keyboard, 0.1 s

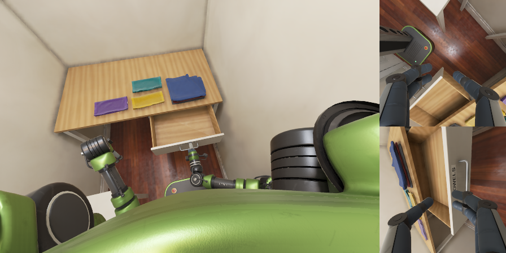R 4 880 275, -15 68 72, 13 74 -66, 36, tips 0 -27 146, 12 26 146, -12 26 146. L -394 722 185, 2 100 -7, -74 7 67, 40, tips 0 28 145, 12 -29 146, -12 -28 146. Base. Head -12 64. Camera 1772, 0 90 44, 100 0 0

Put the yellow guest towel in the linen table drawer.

R> a4 r1 w6 k1 e2 j1 z4 L> d2 f4 w6 q1 x7
